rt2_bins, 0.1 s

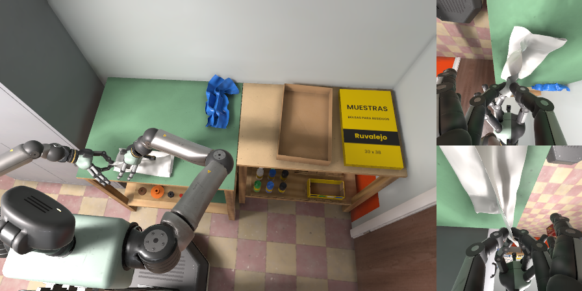R 464 87 920, -3 62 -79, -99 -13 -7, 0, tips 0 -10 146, 23 77 145, 0 7 148, -23 77 145. L 448 158 920, 11 -70 -70, 99 9 8, 0, tips 0 10 145, 23 -92 138, 0 -8 147, -23 -92 137. Base. Camera 1 -467 2150, 42 10 -90, 10 -99 -6

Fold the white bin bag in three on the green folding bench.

0 129 129 128 128 128 128 255 128 128 128 128 128 128 128 128 128 128 128 128 128 129 128 128 130 126 193 128 129 128 128 128 127 128 126 128 128 127 127 128 128 128
